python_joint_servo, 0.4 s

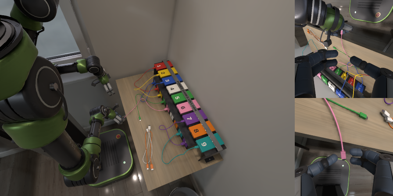R joints -78 -18 92 -20 -43 151, 245 34 -4, 59 -18 -79, 19 -92 35, 25, tips 0 -22 129, 12 20 130, -12 20 131. L joints -5 -47 136 -9 -79 -76, 229 156 151, 24 -52 -82, 0 84 -54, 25, tips 0 22 129, 12 -21 131, -12 -21 131. Torso joints 757. Base. Camera 254 -455 910, 20 54 -82, 94 -33 1
right.servo_j([-1.368, -0.322, 1.601, -0.347, -0.754, 2.632])
right.gripper.move(0.025)
right.move_thumb(0.000, -0.022, 0.129)
right.move_index(0.012, 0.020, 0.130)
right.move_middle(-0.012, 0.020, 0.131)
left.servo_j([-0.081, -0.813, 2.371, -0.160, -1.383, -1.330])
left.gripper.move(0.025)
left.move_thumb(0.000, 0.022, 0.129)
left.move_index(0.012, -0.021, 0.131)
left.move_middle(-0.012, -0.021, 0.131)
torso.move(0.757)
base.move(0.000, 0.000, 0.000)

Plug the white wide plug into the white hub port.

right.servo_j([-1.325, -0.313, 1.557, -0.332, -0.700, 2.596])
left.move_thumb(0.000, 0.021, 0.129)
